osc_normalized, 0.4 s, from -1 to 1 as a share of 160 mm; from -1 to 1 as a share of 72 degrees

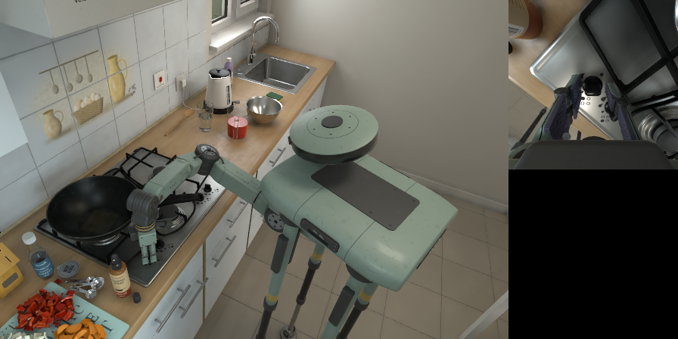R 440 442 949, 4 2 -100, 94 -35 3, 39. Base. Camera -252 749 1934, 50 -59 -63, -70 -71 10

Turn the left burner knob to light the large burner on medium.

[-0.010, -0.007, 0.057, 0.000, 0.000, 0.000, 0.33, 0.000, 0.000, 0.000]
